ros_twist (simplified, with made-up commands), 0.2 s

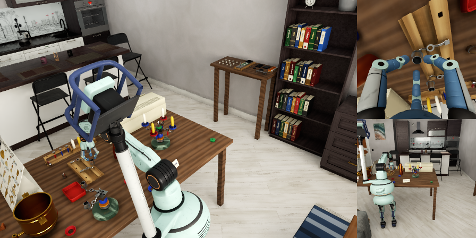R 652 -91 113, 0 -1 -100, 91 41 0, 36, tips 0 -26 146, 22 13 147, -22 13 146. Base. Camera -653 731 1230, 48 -71 -52, -84 -53 -6

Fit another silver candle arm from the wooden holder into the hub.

twist: {linear: {x: 0.007, y: -0.001, z: -0.018}, angular: {x: 0.00, y: 0.00, z: -0.12}}
gripper: {position: 0.036}
thumb: {thumb_x: 0.000, thumb_y: 0.000, thumb_z: 0.000}
index: {index_x: 0.000, index_y: 0.000, index_z: 0.000}
middle: {middle_x: 0.000, middle_y: 0.000, middle_z: 0.000}
cmd_vel: {linear: {x: 0.000, y: 0.000}, angular: {z: 0.00}}
